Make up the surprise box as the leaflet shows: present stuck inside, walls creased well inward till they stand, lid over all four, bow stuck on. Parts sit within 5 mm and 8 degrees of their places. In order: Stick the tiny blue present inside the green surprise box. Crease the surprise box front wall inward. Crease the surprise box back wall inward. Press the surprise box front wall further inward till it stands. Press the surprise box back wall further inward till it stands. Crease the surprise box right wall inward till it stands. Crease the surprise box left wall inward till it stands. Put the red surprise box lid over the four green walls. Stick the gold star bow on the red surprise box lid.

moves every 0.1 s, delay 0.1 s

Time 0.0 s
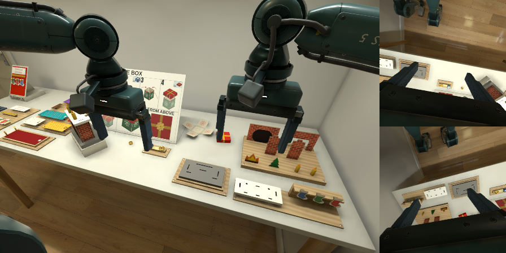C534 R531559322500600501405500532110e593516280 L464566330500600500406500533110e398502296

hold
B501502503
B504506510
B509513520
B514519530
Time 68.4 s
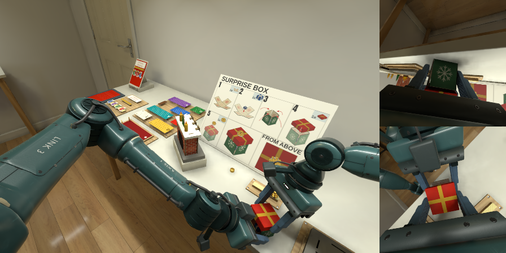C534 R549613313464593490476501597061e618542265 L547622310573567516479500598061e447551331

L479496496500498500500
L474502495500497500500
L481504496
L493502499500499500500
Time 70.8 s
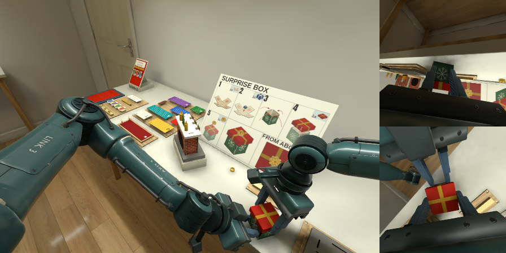C534 R550614313485599495477501597061e613535270 L542621309572567518476500597030e442551331

R500504500 L479488495
R500504500 L478480495
L486485496
L495494498
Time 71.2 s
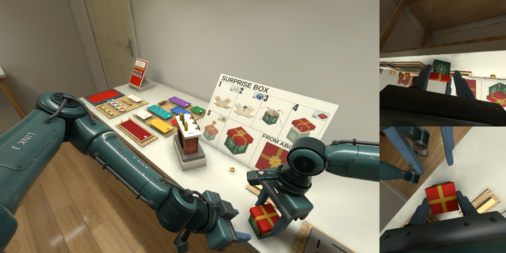C534 R551615314486599496477501597061e613536270 L533615308572567518476500597057e434548330

hold
hold
R500502500500500500510
R500502500500500500509
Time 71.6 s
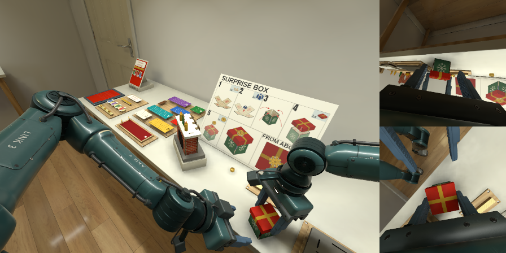C534 R551615314486599496477500597061e613536270 L533614307572567518476500597070e433547330

hold
hold
R500497500 L501498502500500500461
R500485500e500498499 L505486513499498501500e505478501
R503472500e503483494 L510474525499496502500
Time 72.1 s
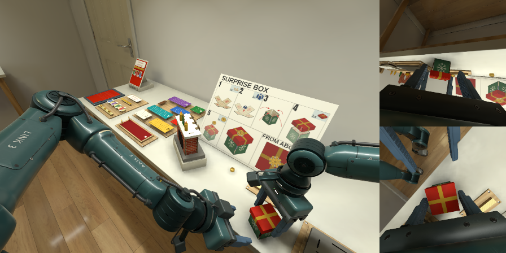C534 R551616313486599496477501597070e613536270 L533614307572567518476500597070e433546330

R520471500500501500500 L515473530497492505500
R538476501 L519481529495488508500
R549483501500501500500 L523491526494485509500
R551483502500502500500 L525495524494485509500
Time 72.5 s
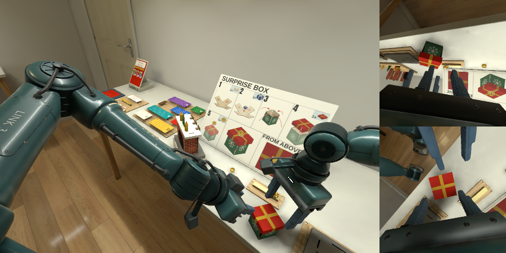C534 R559605314486599496477500597070e618531264 L539605319565573522466502594034e441531330

R551485502500502500500 L526500521494485510500e546482495
R551486502500502500500 L528503519495485510500e548487493
R552487502 L529507516495485510500e547496492
R548487501500501499500 L528510514494485509500e545505491
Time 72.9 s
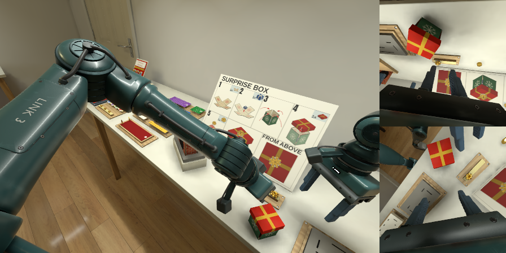C534 R580599315486599497480500598070e625530252 L550605328548583528446503584031e459524328

R530492501500501499500 L527513513494485509500
R511497501 L526516512495486508500
R501500501500500500500 L524519510497491505500
L520520510499496502500
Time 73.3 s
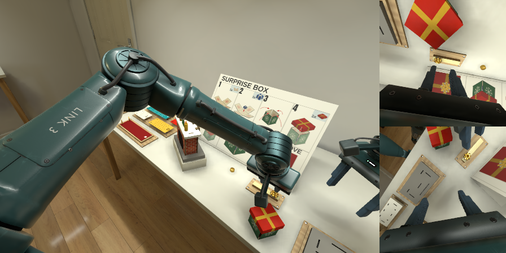C534 R593595315486599497481500598070e627530247 L561610334530591530429501570031e477528325

L511513507
R499500500
hold
L500499500500500500500
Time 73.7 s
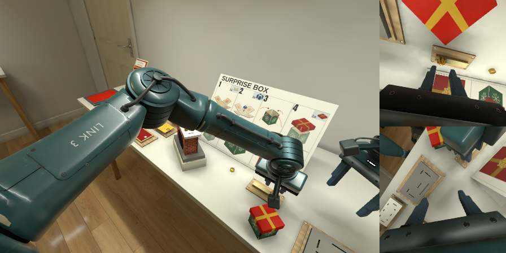C534 R593595315486599497481500598070e627530247 L567616336527591530426500568031e484534323

hold
hold
L502502497500501500500
L503505494500502500497
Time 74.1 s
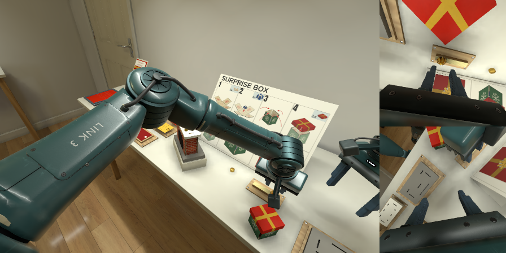C534 R593595315486599497481500598070e627530247 L567616336527591530426500568031e484534323

L502509495500502500500
L501513498500501500497
L500513500
L500510500500500500497
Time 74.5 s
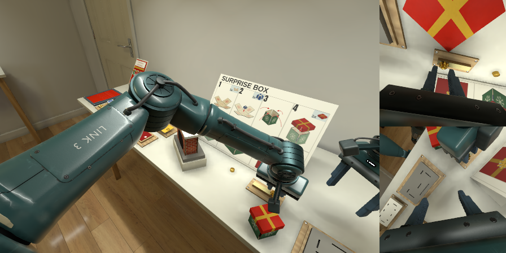C534 R593595315486599497481500598070e628530247 L568619335528592529428500569025e485536322

L499505500
hold
hold
L500502500500500500497
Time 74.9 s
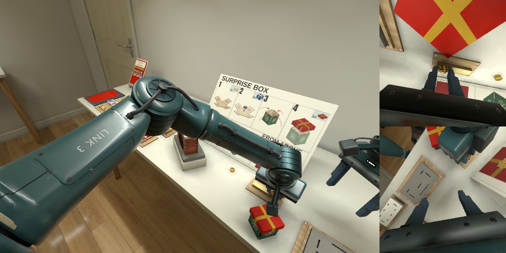C534 R593595315486599497481500598070e628530247 L568621335528591529428500569023e485537322

Le501498499
hold
hold
hold
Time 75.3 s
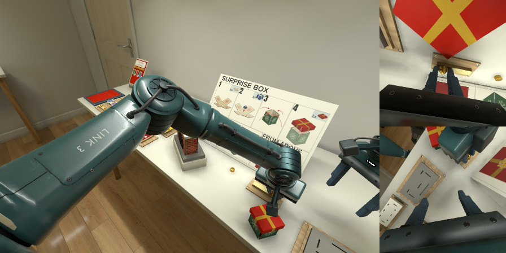C534 R593595315486599497481500598070e628530247 L568621335528591529428500569021e486537322

L500495500500500500497
L500488498500501500496
L496476494500506500508
L492470488500512500500
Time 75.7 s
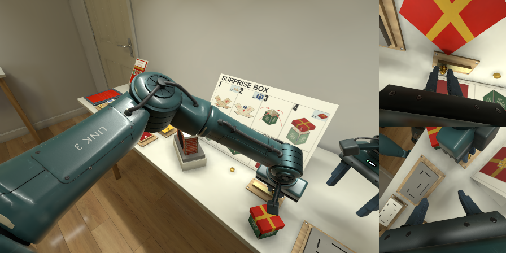C534 R593595315486599497481500598070e627530247 L567618334529591529429500570019e485535322

L488471483500516500508e479476506
L487476479499518500500
L485480477499519501500
L483483476500519501500
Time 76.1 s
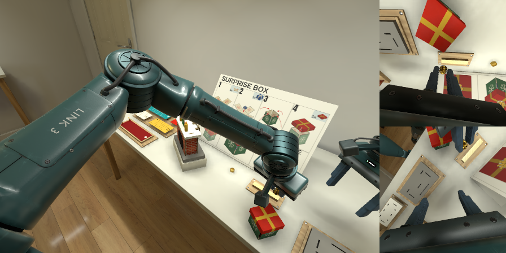C534 R593595315486599497481500598070e627530247 L562607327535591521447500585019e477527325

L482486474500519500500
L482490473500518500500e480490503
L483497475499515500500e484493502
L485505479499512501500
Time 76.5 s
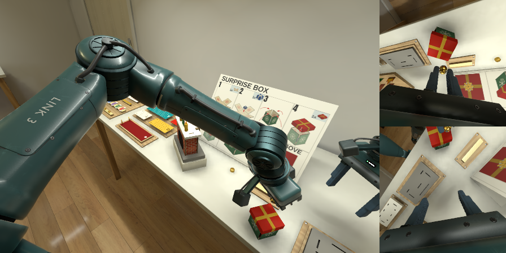C534 R593595315486599497481500598070e628530247 L556602317539591513469500595019e467522327

L491506488
L497503496500502500500
hold
L500500500
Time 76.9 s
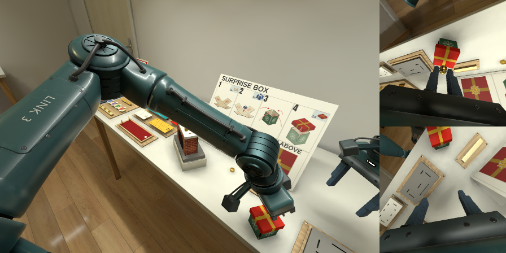C534 R593595315486599497481500598070e627530247 L552603311540591508480500598019e464522327

L500501500
L499509501
L498518502500499500500
L499520502
L500516500
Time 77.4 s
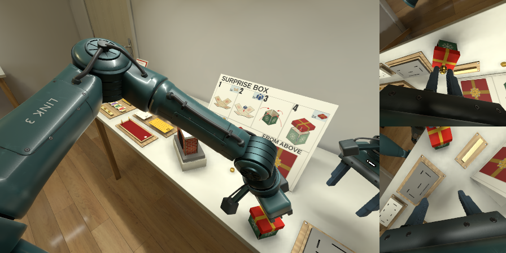C534 R593595315486599497481500598070e627530247 L551607312540591508479500598019e465524328

L500510499
L500506500
L500503500
hold
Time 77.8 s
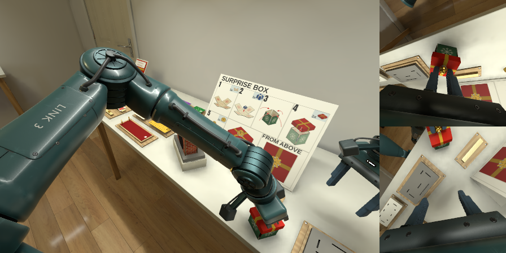C534 R593595315486599497481500598070e628530247 L551611312540591508479501598019e466527328

hold
L500499500
L500496500
L500496500
hold
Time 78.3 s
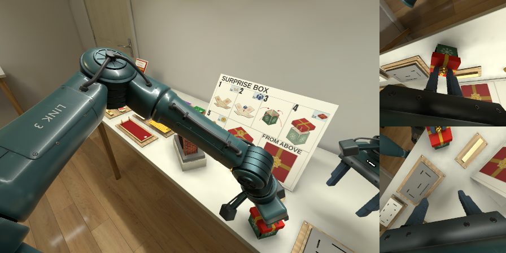C534 R593595315486599497481500598070e627530247 L551611312540591508479501598019e466527328

hold
hold
L500501500
L500503500500500500526
hold
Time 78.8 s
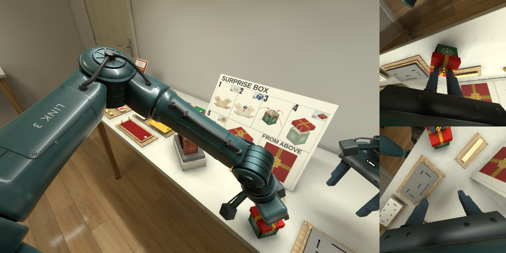C534 R593595315486599497481500598070e628530247 L551611312540591508479500598019e465527328

hold
hold
hold
hold
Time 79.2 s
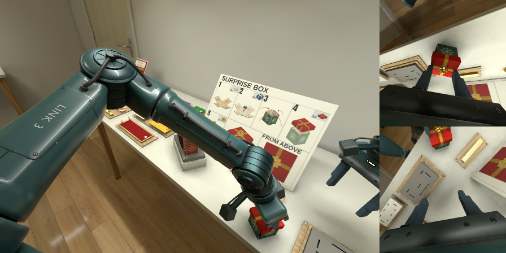C534 R593595315486599497481500598070e628530247 L551611312540591508479501598045e466527328

L500498500
L500486500e497488498
L500473499e495480496
L498469493
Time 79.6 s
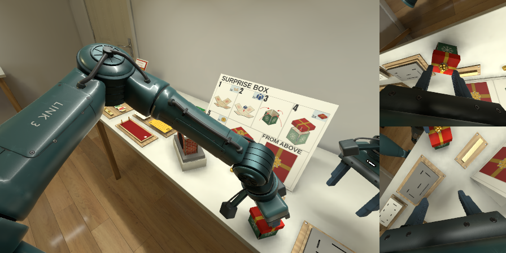C534 R593595315486599497481500598070e627530247 L551607312540591508479500598045e465525328

L496473487
L494475484
L495477484
L497486490
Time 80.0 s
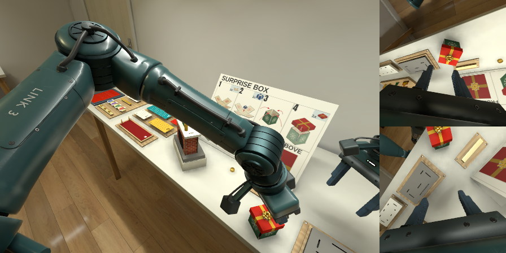C534 R593595315486599497481500598070e627530247 L549596307540591508479500598045e463517326

L499495496
hold
hold
hold
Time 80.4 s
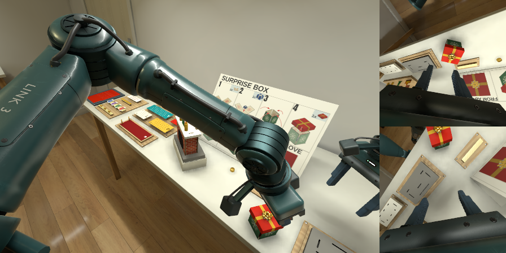C534 R593595315486599497481500598070e627530247 L549593305540591508479500598045e462515325

hold
hold
hold
hold
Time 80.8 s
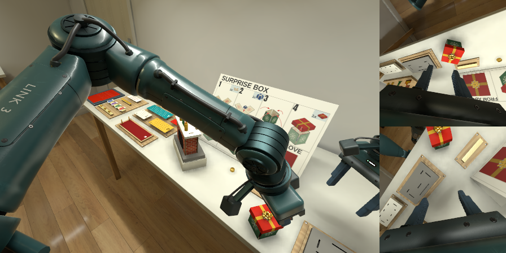C534 R593595315486599497481500598070e627530247 L549593305540591508479500598045e462515325

hold
hold
hold
hold
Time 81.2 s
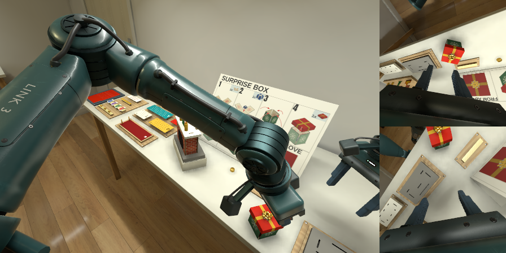C534 R593595315486599497481500598070e627530247 L549593305540591508479500598045e462515325

done
